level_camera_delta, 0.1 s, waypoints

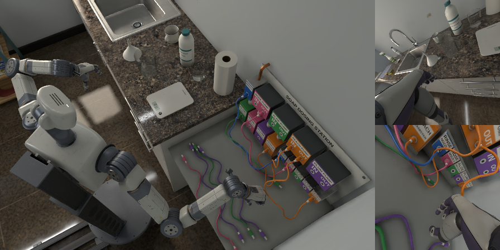R 260 1315 338, 11 95 -30, 95 -1 31, 19, tips 15 23 124, 15 70 125, 6 43 75, -10 40 67, -21 39 60. L -526 1104 903, 0 100 0, -46 0 -89, 96, tips 15 12 123, 21 -106 124, 4 -106 125, -13 -107 122, -28 -104 102. Base. Camera 1375, -4 87 50, 100 4 0

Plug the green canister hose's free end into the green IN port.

R512504492527504509499t500500500i500500500m500500500r500500499l500500500 L501501500 B500500500
